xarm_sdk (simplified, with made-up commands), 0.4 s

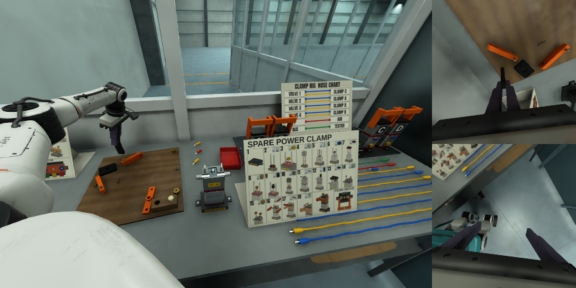R 260 -310 327, 0 0 -100, 0 -100 0, 128. L 342 793 119, -18 33 -93, -87 -50 -1, 11. Base. Head 36 36. Camera 141 52 542, 65 48 -59, 59 -81 0
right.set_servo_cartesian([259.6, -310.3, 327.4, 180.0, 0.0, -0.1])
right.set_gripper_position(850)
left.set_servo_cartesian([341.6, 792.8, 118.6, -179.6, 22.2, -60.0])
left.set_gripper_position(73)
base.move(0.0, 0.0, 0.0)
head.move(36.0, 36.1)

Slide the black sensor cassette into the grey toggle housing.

right.set_servo_cartesian([259.6, -310.4, 327.4, 180.0, -0.1, -0.1])
left.set_servo_cartesian([363.1, 688.6, 154.2, -180.1, 22.1, -56.9])
left.set_gripper_position(2)
head.move(36.1, 36.1)
